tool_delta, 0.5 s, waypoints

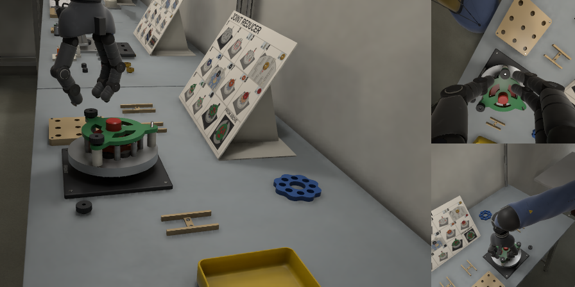R -230 301 878, 0 100 -1, 66 1 75, 35, tips 0 -30 177, 15 28 178, -15 28 178. Base. Camera 450, 3 41 91, 100 -8 0

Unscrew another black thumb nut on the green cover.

R504503507499501503501t500499500i500500500m500500500 B500500500
